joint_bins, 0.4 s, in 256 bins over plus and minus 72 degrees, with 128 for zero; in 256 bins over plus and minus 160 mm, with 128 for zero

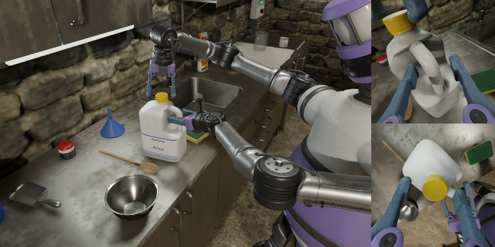R joints 106 59 -81 85 -88 109 124, 519 -420 279, 10 -4 -99, -99 13 -10, 78. L joints 87 -24 -98 66 20 -27 77, 461 -386 190, 45 -85 -27, -89 -46 1, 60. Torso joints 278. Camera 634 483 715, -19 -82 -53, -97 23 -1

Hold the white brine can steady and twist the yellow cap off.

137 126 110 121 139 124 191 200 126 128 131 127 130 128 123 128 127
